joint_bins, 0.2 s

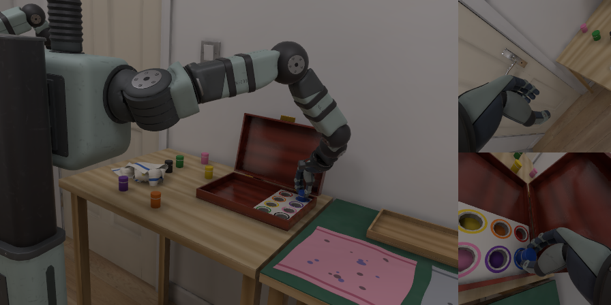R joints 122 42 -22 76 -42 -27 -65, 495 -449 49, 1 -1 -100, 75 66 0, 22, tips 13 21 104, 20 55 105, 5 56 105, -9 36 47. L joints 159 81 50 113 77 -7 -68, 438 383 260, 0 0 -100, -98 20 0, 36, tips 13 -15 104, 18 -64 105, 4 -64 105, -10 -64 102. Torso joints 690. Base. Camera -525 -651 470, 87 39 -30, 43 -90 8

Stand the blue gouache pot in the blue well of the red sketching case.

128 128 128 128 128 128 128 25 127 119 130 128 132 129 128 131 128 128 128 128 128 128 128 128 128 128 128 116 128 128 128 128 128 128 128 128 128 128 128 128 128 128 128 128
